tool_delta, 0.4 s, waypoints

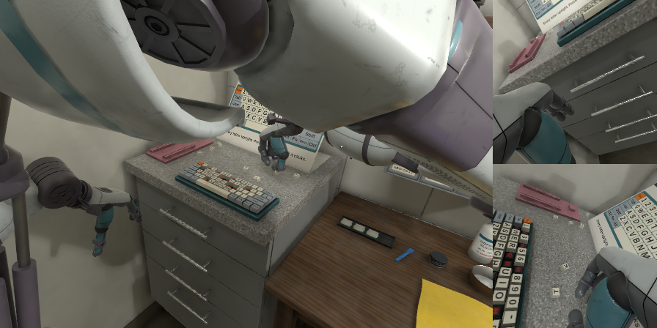R 105 408 761, 5 99 -9, -41 10 91, 9, tips 24 37 133, 26 79 135, 8 54 93. L -314 550 603, -1 100 2, -36 2 -93, 119, tips 22 14 152, 30 -130 154, 6 -130 154. Base. Camera 1332, 3 47 88, 100 -7 0

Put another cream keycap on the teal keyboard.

R418508505499496446501t500499500i501499500m500500500 L500500500500500500500t500500500m500500500 B500500500
